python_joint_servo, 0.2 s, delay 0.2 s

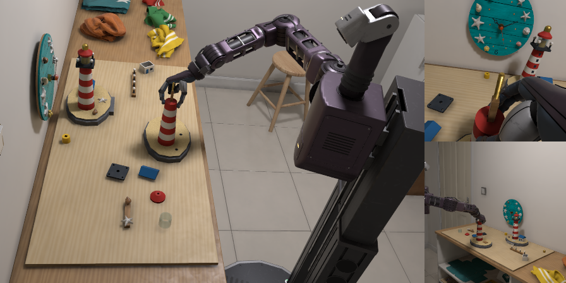R joints 91 64 -108 109 67 -30 67, 522 -174 198, 0 50 -87, 100 0 -1, 35, tips 14 14 105, 20 61 105, 5 62 105, -8 35 47, -18 35 42. Torso joints 717. Base. Camera 269 951 1032, 7 -76 -64, -96 -22 17
arm.servo_j([1.586, 1.121, -1.877, 1.901, 1.176, -0.524, 1.173])
arm.gripper.move(0.035)
arm.move_thumb(0.014, 0.014, 0.105)
arm.move_index(0.020, 0.061, 0.105)
arm.move_middle(0.005, 0.062, 0.105)
arm.move_ring(-0.008, 0.035, 0.047)
arm.move_little(-0.018, 0.035, 0.042)
torso.move(0.717)
base.move(0.000, 0.000, 0.000)

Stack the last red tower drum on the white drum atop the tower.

arm.servo_j([1.585, 1.120, -1.877, 1.901, 1.173, -0.526, 1.176])
arm.gripper.move(0.053)
arm.move_thumb(0.012, 0.004, 0.105)
arm.move_index(0.020, 0.073, 0.105)
arm.move_middle(0.005, 0.073, 0.105)
arm.move_ring(-0.008, 0.033, 0.049)
arm.move_little(-0.019, 0.034, 0.045)
